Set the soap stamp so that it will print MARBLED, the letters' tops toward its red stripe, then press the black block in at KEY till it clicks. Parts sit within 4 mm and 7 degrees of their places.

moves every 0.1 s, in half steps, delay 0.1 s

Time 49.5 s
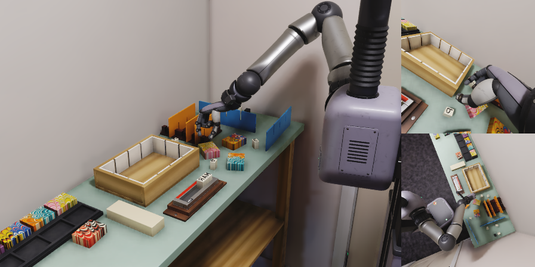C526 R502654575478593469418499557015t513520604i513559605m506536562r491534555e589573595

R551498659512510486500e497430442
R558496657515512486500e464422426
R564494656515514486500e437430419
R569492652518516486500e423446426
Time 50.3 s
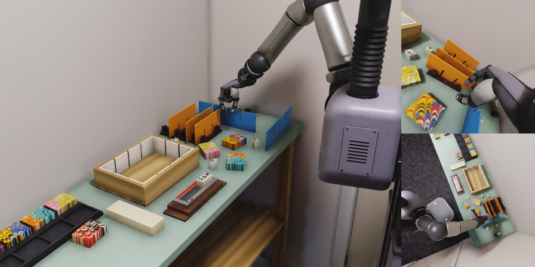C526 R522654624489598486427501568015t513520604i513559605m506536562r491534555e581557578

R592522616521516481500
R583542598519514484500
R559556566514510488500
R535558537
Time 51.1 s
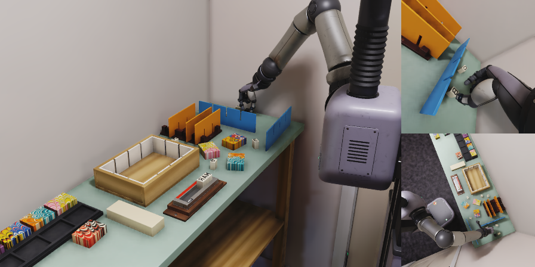C526 R539665646500600499434501575015t513520604i513559605m506536562r491534555e586566590

hold
hold
hold
hold
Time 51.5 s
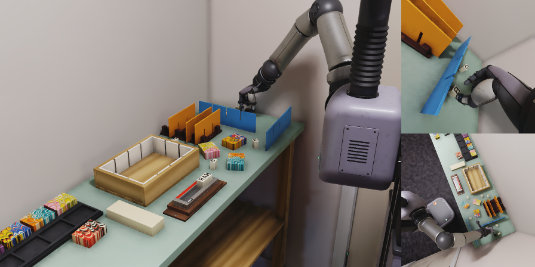C526 R540667646500600499434501575015t513520604i513559605m506536562r491534555e588568592

hold
R498504496
R497512498
R497522498
R498528499
R501532498
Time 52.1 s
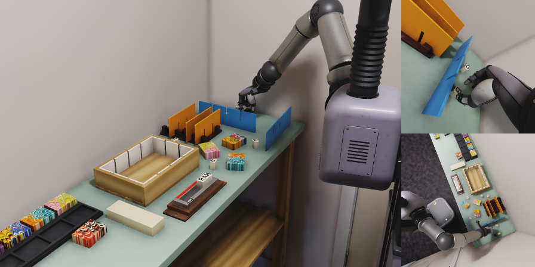C526 R539669646500600499434501575015t513520604i513559605m506536562r491534555e589569593

R500528497502500501500
R500522497e529530521
R500514497e521522515
Re511512508
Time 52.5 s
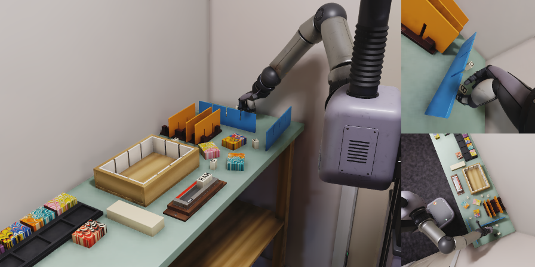C526 R539673646500600500434500575015t513520604i513559605m506536562r491534555e593574597

hold
hold
hold
Rt500503500i500496500
Rt500504500
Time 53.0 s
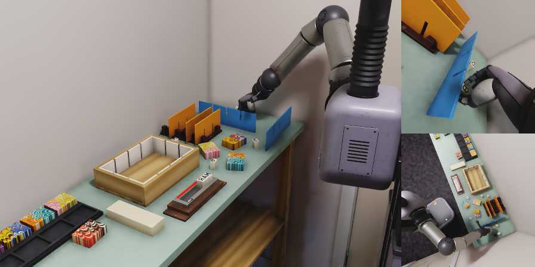C526 R539674646500600500434500575015t513520604i513559605m506536562r491534555e595576598

Ri500495500
Rt500503500i500495500
Rt500503500i500495500
Ri501495500
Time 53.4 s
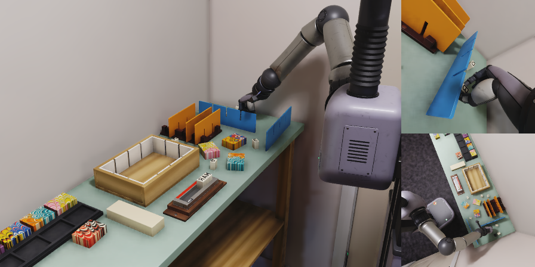C526 R539674646500600500434500575008t513524604i513553605m506536562r491534555e595576598

Rt500499500i500497500
Rt500503499i501495498
Rt501508498i501492497m500500498r500500498
Rt501512497i501491496m500500497
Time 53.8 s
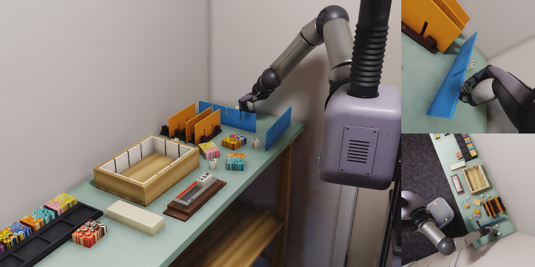C526 R539674646500600500434500575007t513524604i513550606m506536562r491534555e595576598

Rr500500497
Ri502491497m500500497
R501494498r500500498
R504484501m500500497r500500498
